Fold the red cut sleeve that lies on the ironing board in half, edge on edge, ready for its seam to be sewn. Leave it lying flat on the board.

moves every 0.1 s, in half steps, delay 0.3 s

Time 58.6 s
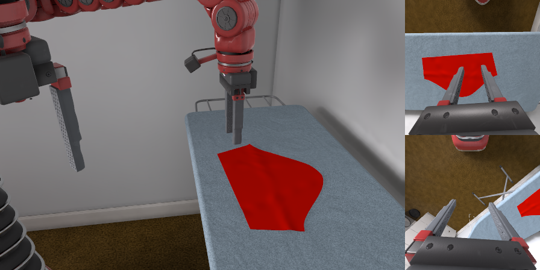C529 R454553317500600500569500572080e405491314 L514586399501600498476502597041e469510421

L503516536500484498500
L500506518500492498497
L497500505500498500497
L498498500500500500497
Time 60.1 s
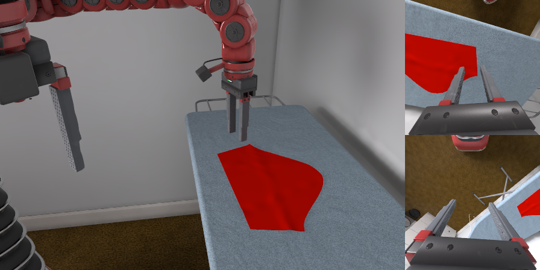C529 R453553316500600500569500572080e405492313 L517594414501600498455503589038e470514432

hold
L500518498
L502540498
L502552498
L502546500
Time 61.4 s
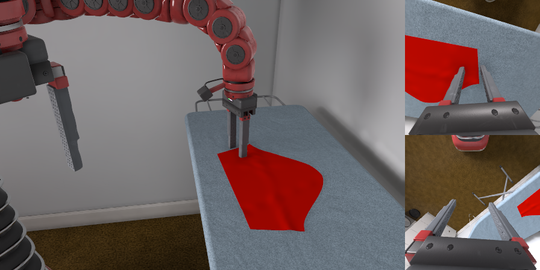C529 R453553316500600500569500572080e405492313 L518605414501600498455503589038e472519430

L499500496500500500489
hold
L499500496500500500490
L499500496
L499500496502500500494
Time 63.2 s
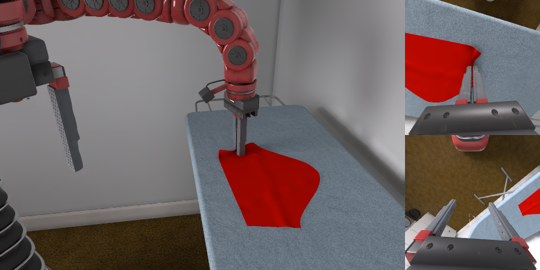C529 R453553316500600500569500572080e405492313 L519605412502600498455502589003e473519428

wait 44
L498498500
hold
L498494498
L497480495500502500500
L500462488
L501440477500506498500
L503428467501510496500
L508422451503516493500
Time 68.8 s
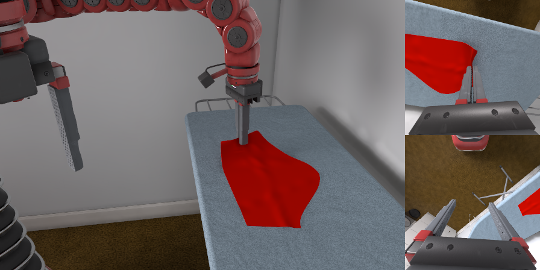C529 R453553317500600500569500572080e405492313 L520593407504600499460503592003e472513426

L513468426502522491500e506510440
L508484449503516493500e505514456
L503494475501508496500
hold
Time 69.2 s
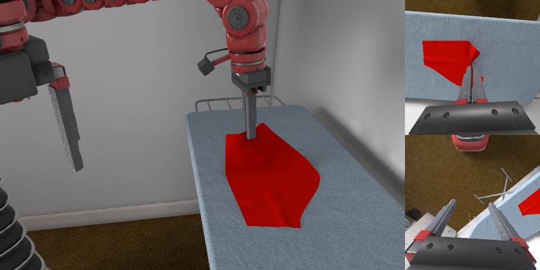C529 R453553316500600500569500572080e405492313 L523582392509600499476503597003e472510414

hold
R496498499500502500500
hold
hold
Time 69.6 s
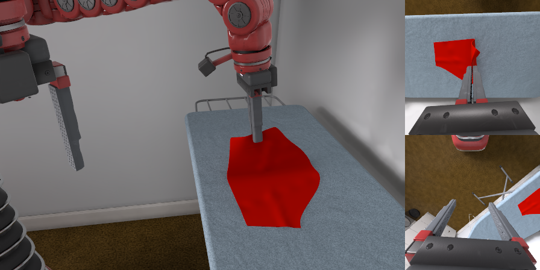C529 R454553317500600500569500573080e405490314 L524582387511599500481503598003e472511411

hold
hold
hold
R496498499
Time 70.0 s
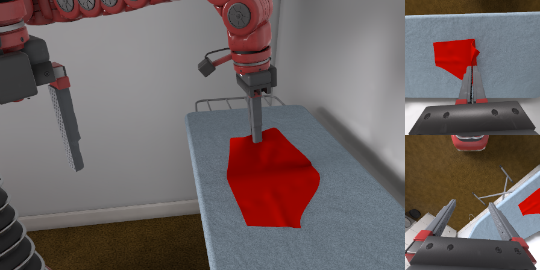C529 R453553316500600500569500572080e405490313 L524582387511599499481503598003e472511411

hold
hold
hold
L503500473502508498500
L507504447503518493500
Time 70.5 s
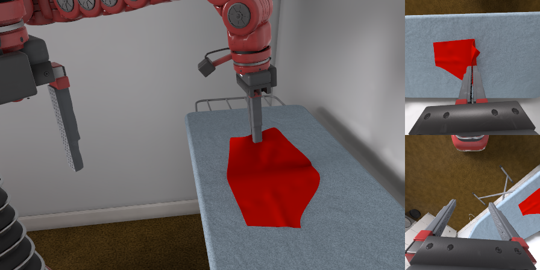C529 R453553316500600500569500572080e405491313 L524582388511599499481503598003e472511412

L512516422504524491500
L514528418504526489500
L512544422502524489500
L510554432502522489500
L507556445502518491500
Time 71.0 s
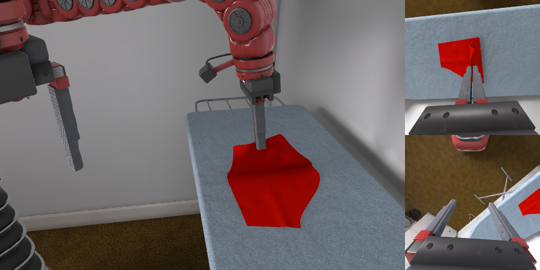C529 R453553316500600500569500572080e405491313 L526583381514599500489502599003e473510406

L505556456503514493500
L502550469501510496500
L502542479
L500532488499504496500
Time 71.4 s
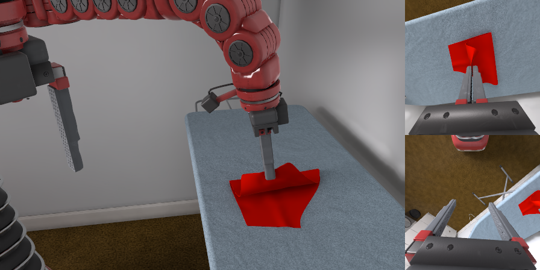C529 R453553316500600500569500572080e404491313 L528593367519598499503500600002e473515393

L499524494
L497512496
hold
hold
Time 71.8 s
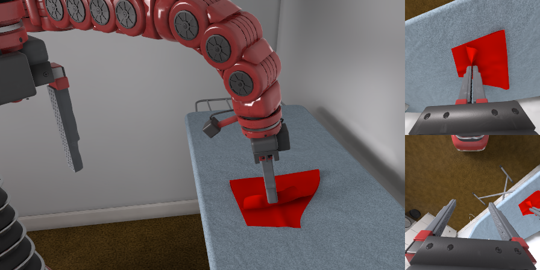C529 R453553316500600500569500572080e404491313 L529600364520598499507500600002e474519390

L496498501
hold
L496498501500500500512
hold
L498496498500502500518
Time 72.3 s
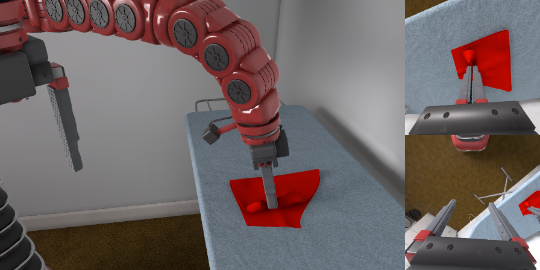C529 R453553316500600500569500572080e404491313 L529602363521598498507500600003e473521390

L496496489
L496496478500502500510
L493496469
L495494464500500500508
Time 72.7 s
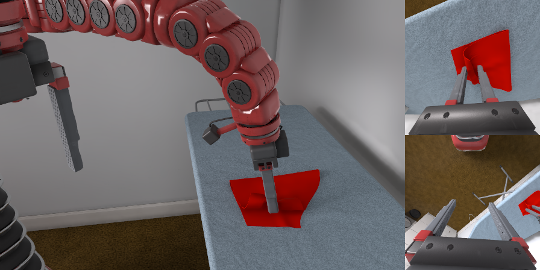C529 R453553316500600500569500572080e405491313 L529602363521598498508500600025e473521390

L492490463
L493486465500500500512
L492474471
L494456479502500498515
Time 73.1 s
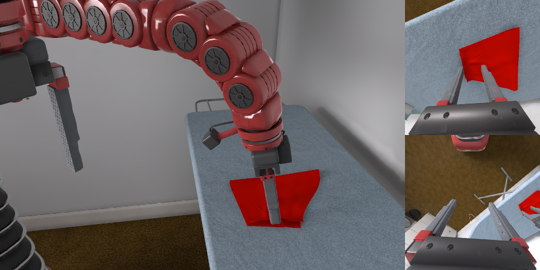C529 R453553316500600500569500572080e405491313 L529602357520598498508500600043e473523384

L492428491
L487404499500500498511
L481396508
L478406511
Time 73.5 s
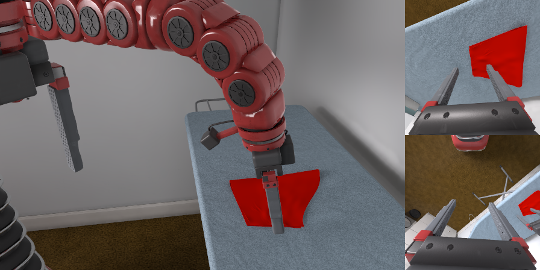C529 R453553316500600500569500572080e405491313 L528596352521598499508500600070e472519380

L479430508
L485454505
L491476504
hold
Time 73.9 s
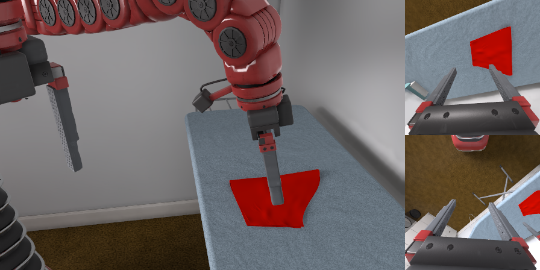C529 R453553316500600500570500572080e404491313 L525579353522598498508500600080e470514384

hold
hold
hold
hold
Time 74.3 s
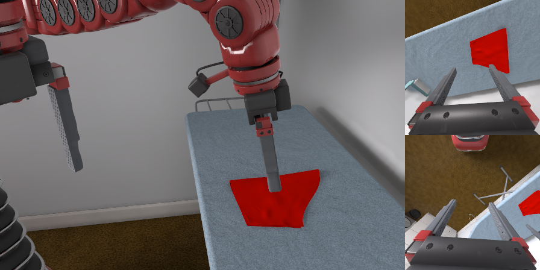C529 R453553316500600500569500572080e405491313 L525577353521598498508500600080e470513384

hold
hold
hold
hold
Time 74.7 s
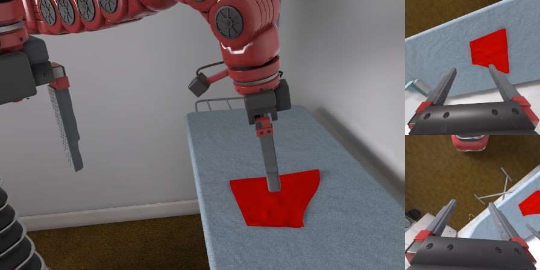C529 R453553316500600500569500572080e405491313 L525577353521598498508500600080e470513384

hold
hold
hold
hold
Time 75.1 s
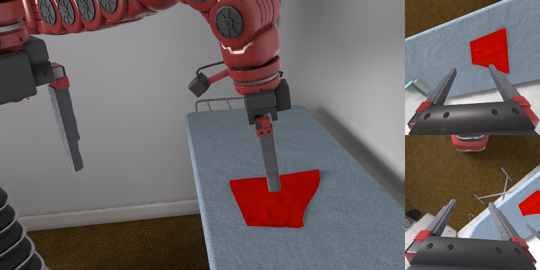C529 R453553316500600500569500572080e405491313 L525577353521598498508500600080e470513384

done
